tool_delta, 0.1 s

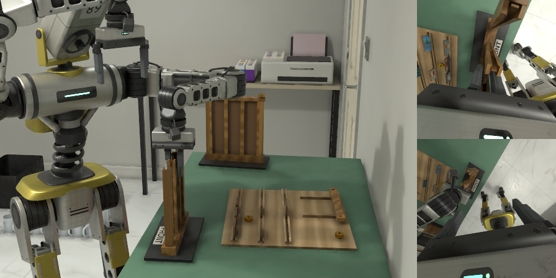R -216 273 1400, 0 100 0, -81 0 -58, 110. L -100 555 1468, 0 100 -1, -99 0 11, 18. Base. Camera 762, 0 30 95, 100 1 0

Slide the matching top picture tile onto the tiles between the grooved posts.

L500501490500500500502 B500500500
